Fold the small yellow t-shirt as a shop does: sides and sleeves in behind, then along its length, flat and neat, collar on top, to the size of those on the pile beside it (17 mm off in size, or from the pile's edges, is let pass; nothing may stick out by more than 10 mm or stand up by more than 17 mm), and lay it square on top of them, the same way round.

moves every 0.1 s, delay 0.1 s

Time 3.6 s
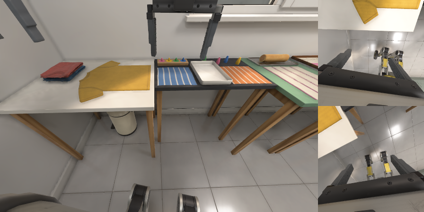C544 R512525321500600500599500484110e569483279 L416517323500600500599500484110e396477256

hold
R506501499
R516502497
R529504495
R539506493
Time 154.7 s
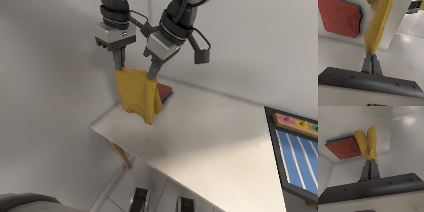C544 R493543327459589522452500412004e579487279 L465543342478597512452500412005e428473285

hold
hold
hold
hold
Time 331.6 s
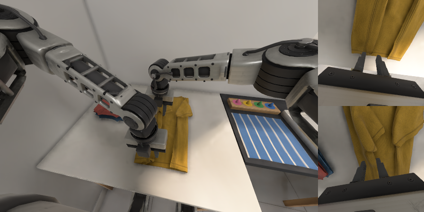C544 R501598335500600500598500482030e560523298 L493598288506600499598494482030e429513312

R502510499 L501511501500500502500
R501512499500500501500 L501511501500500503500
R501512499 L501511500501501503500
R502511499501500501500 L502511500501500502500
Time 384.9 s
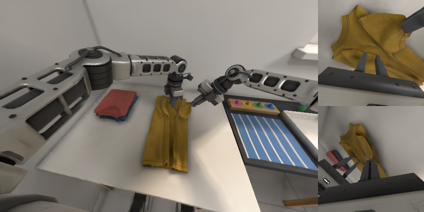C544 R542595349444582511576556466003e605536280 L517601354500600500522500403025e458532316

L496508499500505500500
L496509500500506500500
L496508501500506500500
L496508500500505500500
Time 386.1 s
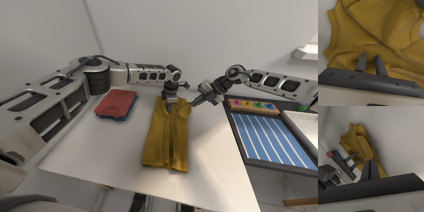C544 R542595349444582511576556466003e605536280 L514609354500600500509500400025e455536316

L499501500500500500490
hold
L500501500
L501501500500500500497
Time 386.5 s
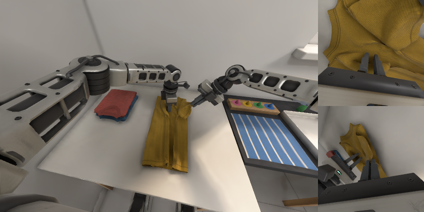C544 R542595349444582511576556466003e605536280 L514609354500600500509500400015e455536316

hold
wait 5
L500501500500500500494
L500501500500500500494
hold
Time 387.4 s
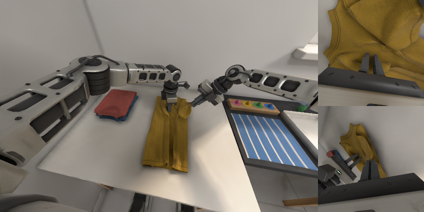C544 R542595349444582511576556466003e605536280 L514609354500600500509500400003e455536316

hold
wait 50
L501499500500499500500
L503497500500497500500
L504494501500496500500e505493500
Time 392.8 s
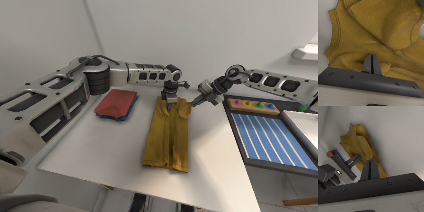C544 R542595349444582511576556466003e605536280 L514609354500600500511500401003e456536316

L504493501500496500500
L504492502500496500495
L504492502500496500500
L504493501500497500500
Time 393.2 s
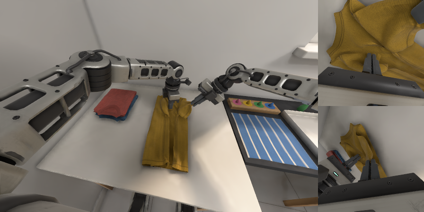C544 R542594349444582511576556466003e605536279 L516605355500600500517500401002e458533316

L504495501500498500500
hold
hold
hold
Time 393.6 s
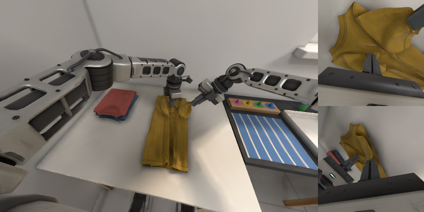C544 R542594349444582511576556466003e605536279 L517604355500600500518500402002e459532315

hold
hold
hold
L499500500
L499500500500499500500
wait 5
L502499501500498500500
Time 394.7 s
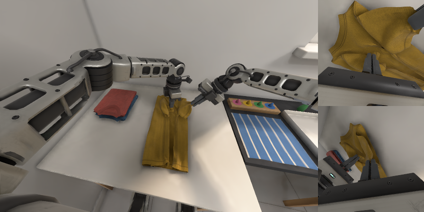C544 R542594349444582511576556466003e605536279 L516604355500600500519500402002e458532316

L503497502500496499500
L504496502501495499500
L504496503501494499500
L505496504501493498500
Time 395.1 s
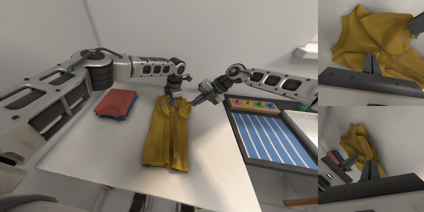C544 R542594349444582511576556466003e605536279 L518602356501600501526500403002e459532315

L506496504500492498500
L506496505500492498500
L506497505501492499500
L505498505501491498500
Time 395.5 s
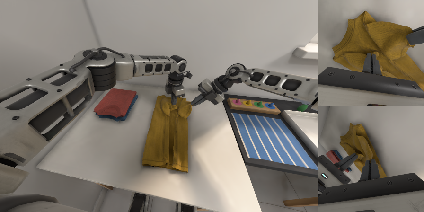C544 R542594349444582511576556466003e605536279 L520600358504600502537500407002e461532315

L505499505501491498500
L505500506501490498500
L506500507501490498500
L505501507502490498500
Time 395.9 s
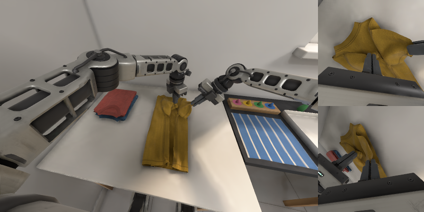C544 R542594349444582511576556466003e605536279 L523600360506600504550500414002e463533314

L504502506502490498500
L503502506502490498500
L504502507501490498500
L504503506501491498500
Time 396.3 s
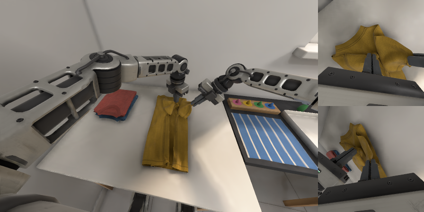C544 R542594349444582511576556466003e605536279 L524601363508599507562500422002e465534314

L503504505501492498500
L502503505501493498500
L502503504501494499500
hold
